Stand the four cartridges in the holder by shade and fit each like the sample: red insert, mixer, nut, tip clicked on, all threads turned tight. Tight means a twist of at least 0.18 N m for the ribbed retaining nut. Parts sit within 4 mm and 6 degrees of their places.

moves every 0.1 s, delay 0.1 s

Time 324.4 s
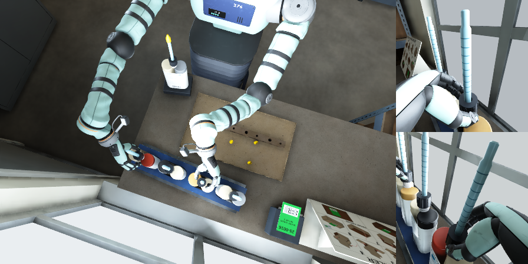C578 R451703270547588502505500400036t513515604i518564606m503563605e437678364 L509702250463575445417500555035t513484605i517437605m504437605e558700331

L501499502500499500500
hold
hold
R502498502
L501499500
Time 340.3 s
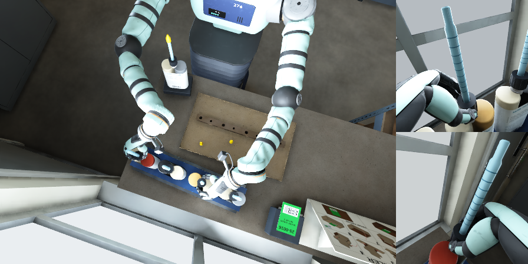C578 R452704270503588453400500495023t512522604i518556605m503559605e445676360 L508703248450582526547500589024t513480605i518443606m503443605e578684320

hold
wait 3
Rt502508498i500495499m500496499 Lt500490498i500507498m500503499
Rt500501500i500499500m500499500 Lt501500500i500500501m500501500
Rt500499500i500501500m500501500 Lt500501500i500499500m500499500
R500499501500498500500t500499500i500502500m500502500 L502498502500497500500t500501500i500498500m500498500
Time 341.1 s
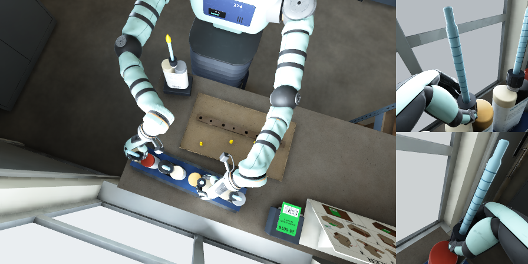C578 R452704270503588453400500495025t512521604i518557605m503560605e445676360 L508703248450582527547500588026t514482605i518442606m503443605e577684320

R499499502500486500500t500498500i500502500m500502500 L503499503500485499500t500501500m500497500
R499498503500472500500t500497500i500502500m500502500e470501516 L503499504500471499500t500502500i500497500m500497500
R498498503500462500500t500497500i500502500m500503500 L501498507500461500500t499504500i500495500m500495500
R496498502500457499500m500502500 L499498508500455501500t499503500
R495498502500455499500t501497500i500502500m500500499 L498498507500452501500t499501500
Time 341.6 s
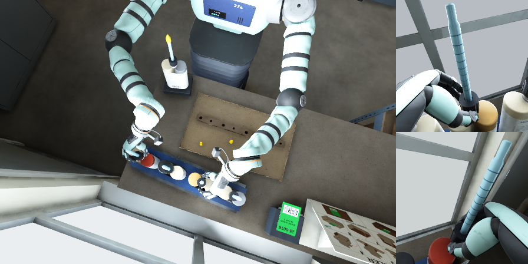C578 R452704271522589459412500452032t512518604i518561605m503564605e431678369 L509703249444583501502500600034t513485605i518438606m503438605e585692321

R496498501500454500500i500502500m500499500 L498499505500452501500
R496498499500454500500i500502500 L498499504500452500500m501500500
R496497497499455499500 L498499505500452500500
R498497497499459499500 L498499505500455499500
R500498498499464499500 L497499504500462499500
